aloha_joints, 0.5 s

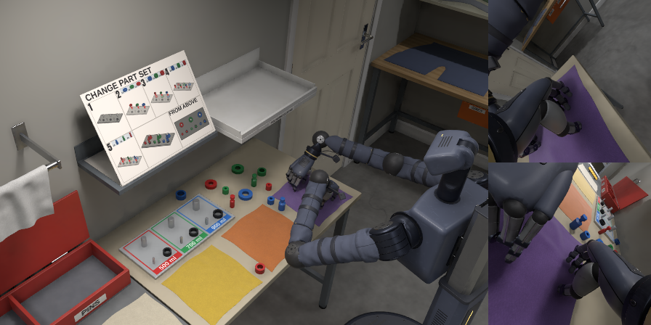R joints 71 0 -55 41 84 -77 -72, 641 56 15, 12 4 -99, -19 98 2, 40, tips 14 9 124, 21 74 125, 4 54 126, -12 54 122, -28 59 109. L joints 48 28 -49 106 65 -76 -22, 498 28 15, 13 0 -99, -19 98 -2, 44, tips 15 -10 124, 21 -83 126, 4 -55 125, -12 -56 122, -28 -90 109. Torso joints 580. Base. Camera -516 1280 1431, 62 -49 -62, -60 -80 4
[0.846, 0.490, -0.862, 1.856, 1.136, -1.324, -0.392, 0.46, 0.015, -0.010, 0.124, 0.021, -0.083, 0.126, 0.004, -0.055, 0.125, -0.012, -0.056, 0.122, -0.028, -0.090, 0.109, 1.239, -0.005, -0.952, 0.722, 1.465, -1.341, -1.258, 0.41, 0.014, 0.009, 0.124, 0.021, 0.074, 0.125, 0.004, 0.054, 0.126, -0.012, 0.054, 0.122, -0.028, 0.059, 0.109, 0.580, 0.000, 0.000, 0.000]

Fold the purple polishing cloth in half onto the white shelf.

[0.843, 0.489, -0.864, 1.850, 1.137, -1.322, -0.397, 0.26, 0.016, -0.028, 0.123, 0.021, -0.075, 0.126, 0.004, -0.047, 0.124, -0.012, -0.062, 0.122, -0.027, -0.090, 0.109, 1.239, -0.007, -0.953, 0.711, 1.465, -1.341, -1.266, 0.34, 0.015, 0.009, 0.124, 0.021, 0.067, 0.126, 0.004, 0.046, 0.125, -0.012, 0.047, 0.121, -0.027, 0.049, 0.109, 0.580, 0.000, 0.000, 0.000]
